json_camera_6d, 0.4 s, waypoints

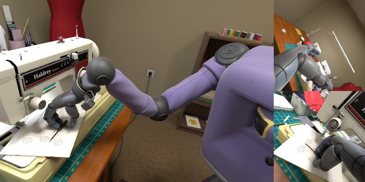R -211 96 471, -14 87 47, -99 -15 -1, 22, tips 16 21 105, 26 59 106, 7 59 106. L 166 -41 41, -48 -62 63, 88 -31 37, 83, tips 17 11 104, 26 -92 107, 7 -92 107. Camera 447, 14 -87 -47
{"right": {"position": [-0.211, 0.096, 0.471], "rotation": [-0.067, 0.469, -0.880, -0.988, -0.154, -0.006], "gripper": 0.022, "thumb": [0.016, 0.021, 0.105], "index": [0.026, 0.059, 0.106], "middle": [0.007, 0.059, 0.106]}, "left": {"position": [0.166, -0.041, 0.041], "rotation": [0.034, -0.724, -0.689, 0.878, -0.307, 0.366], "gripper": 0.083, "thumb": [0.017, 0.011, 0.104], "index": [0.026, -0.092, 0.107], "middle": [0.007, -0.092, 0.107]}}

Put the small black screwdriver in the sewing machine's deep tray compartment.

{"right": {"position": [-0.165, 0.100, 0.479], "rotation": [0.056, 0.484, -0.873, -0.989, -0.095, -0.116], "gripper": 0.022, "thumb": [0.017, 0.021, 0.105], "index": [0.026, 0.059, 0.106], "middle": [0.007, 0.059, 0.106]}, "left": {"position": [0.166, -0.041, 0.041], "rotation": [0.035, -0.725, -0.688, 0.879, -0.306, 0.367], "gripper": 0.083, "thumb": [0.017, 0.011, 0.104], "index": [0.026, -0.092, 0.107], "middle": [0.007, -0.092, 0.107]}}
